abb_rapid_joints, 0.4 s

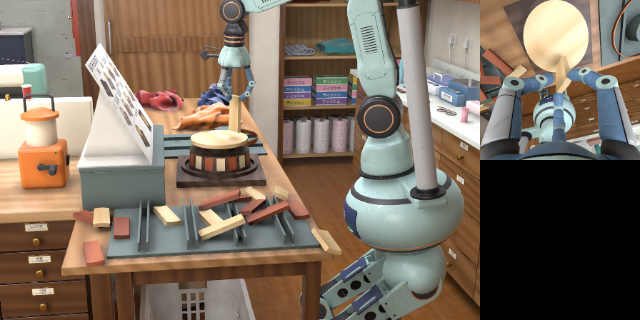R joints 19 -4 105 0 66 115, 367 -135 247, 2 -8 -100, -68 -73 4, 31, tips 0 -19 143, 24 10 145, -24 10 145. Torso joints 180. Base. Camera 413 1728 633, -3 -95 -30, -100 3 0
MoveAbsJ [18.7,-3.6,104.9,-0.5,66.0,114.7], vmax, fine, tool0;
g_MoveTo 31.4;
Set_thumb [0.0,-19.2,143.2];
Set_index [23.9,9.6,145.1];
Set_middle [-24.1,10.1,145.1];
Set_torso [180.0];
Set_base [0.0,0.0,0.0];

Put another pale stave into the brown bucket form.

MoveAbsJ [24.3,-6.8,108.4,2.6,68.0,138.7], vmax, fine, tool0;
g_MoveTo 16.6;
Set_thumb [0.0,-18.6,143.3];
Set_index [12.9,8.0,141.4];
Set_middle [-13.3,8.1,141.5];
Set_base [0.1,0.1,0.0];
